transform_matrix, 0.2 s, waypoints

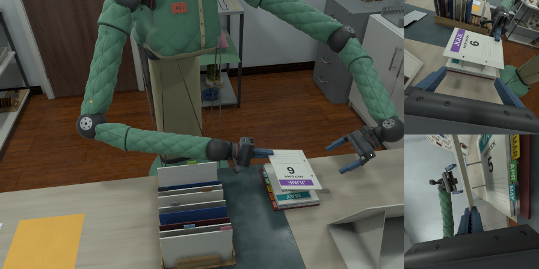R 713 97 104, 35 92 -15, -4 -15 -99, 3. L 857 283 127, -23 -81 -54, -96 27 0, 110. Base. Camera 1576 -504 1012, -74 28 -62, 38 92 -3
right matrix: 0.936 -0.040 0.351 0.713 -0.353 -0.150 0.924 0.097 0.016 -0.988 -0.154 0.104; gripper: 0.003
left matrix: -0.141 -0.964 -0.227 0.857 -0.521 0.267 -0.811 0.283 0.842 0.004 -0.540 0.127; gripper: 0.110
base: 0.000 0.000 0.000

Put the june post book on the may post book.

right matrix: 0.935 -0.037 0.351 0.713 -0.353 -0.150 0.924 0.097 0.018 -0.988 -0.153 0.096; gripper: 0.000
left matrix: -0.142 -0.964 -0.227 0.856 -0.522 0.267 -0.810 0.283 0.841 0.004 -0.541 0.127
